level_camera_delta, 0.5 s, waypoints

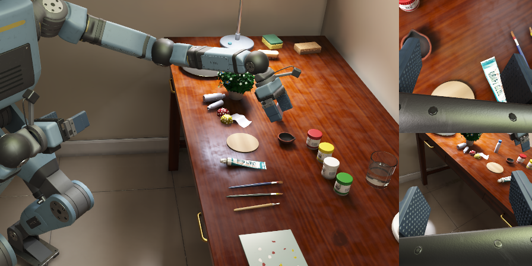R -282 707 1047, 51 7 86, 82 -36 -45, 94. L 310 860 1378, 50 77 -39, -47 -14 -87, 94. Camera 1014, 3 57 82, 100 -6 0

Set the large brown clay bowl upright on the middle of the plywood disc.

R500500500 L549595553522477513500
